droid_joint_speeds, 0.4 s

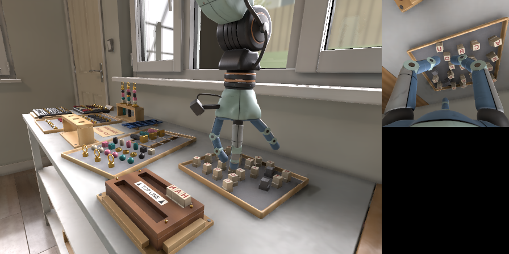R joints 8 36 87 2 47 -46, 533 -80 831, 0 0 -100, 80 59 0, 87, tips 0 -20 147, 18 10 147, -97 56 127. Torso joints 212. Base. Camera 183 -297 1003, 69 68 -25, 71 -71 2

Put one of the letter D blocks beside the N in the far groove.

[0.00, 0.12, -0.12, 0.01, -0.01, -0.34, 0.39, 0.000, 0.000, 0.000, 0.000, 0.000, 0.000, 0.000, 0.000, 0.000, 0.000, 0.000, 0.000, 0.000]
